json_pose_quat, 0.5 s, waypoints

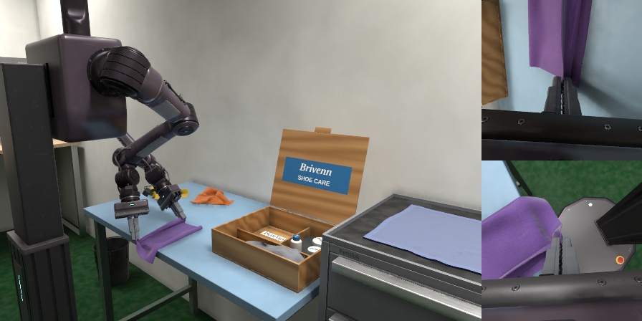R 170 -24 26, -18 -46 -87, -93 38 -1, 2. L 387 3 27, 8 -71 -70, -7 69 -72, 2. Base. Camera -363 -1035 523, 71 68 -21, 69 -72 0
{"right": {"position": [0.170, -0.024, 0.026], "rotation": [0.211, 0.538, -0.803, 0.145], "gripper": 0.002}, "left": {"position": [0.387, 0.003, 0.027], "rotation": [0.022, -0.048, 0.920, -0.389], "gripper": 0.002}, "base": [0.000, 0.000, 0.000]}

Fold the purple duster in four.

{"right": {"position": [0.169, -0.023, 0.025], "rotation": [0.213, 0.537, -0.803, 0.148], "gripper": 0.000}, "left": {"position": [0.387, 0.004, 0.026], "rotation": [0.022, -0.050, 0.918, -0.392], "gripper": 0.000}}
